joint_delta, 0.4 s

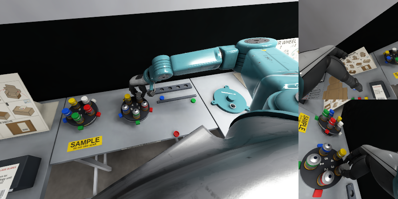R joints 73 58 -89 120 46 -51 44, 450 -184 131, 2 -1 -100, 86 51 1, 22, tips 15 26 125, 25 63 125, 6 64 125. L joints 108 58 -49 97 80 -112 33, 446 351 529, 0 0 -100, -100 0 0, 96, tips 15 12 123, 21 -106 124, 4 -106 125. Torso joints 393. Base. Head -31 54. Camera 105 -38 590, 51 -31 -81, -52 -85 0

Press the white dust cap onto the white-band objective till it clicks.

R533532510514570500440511t500492500i500509500m500508500 L500500500501500500501500 B500500500 E501500
